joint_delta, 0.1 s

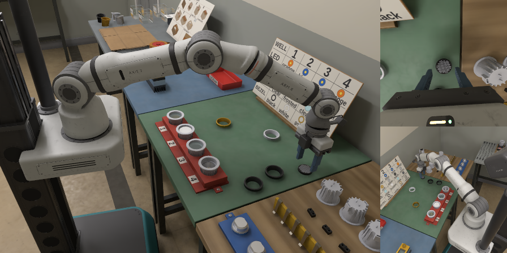R joints 19 67 50 0 63 -30, 751 -231 40, 0 0 -100, 19 -98 0, 57. Torso joints 490. Base. Camera 208 -900 727, 18 80 -58, 98 -22 1

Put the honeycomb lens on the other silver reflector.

R500505495500497500500
